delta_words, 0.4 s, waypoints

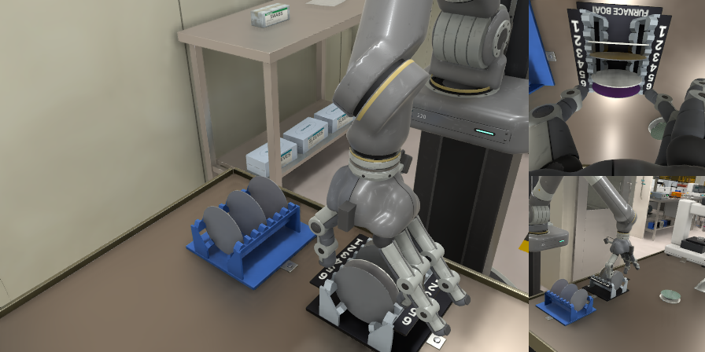R 115 488 494, 0 100 0, 75 0 -66, 101, tips 0 -64 176, 30 121 160, 0 61 178, -30 121 160. Camera 605, -3 54 84, 100 6 0

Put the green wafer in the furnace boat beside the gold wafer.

R left 36 up 52 away 44 tipaway 0 open 1t500500500i500504496m500500500r500504496
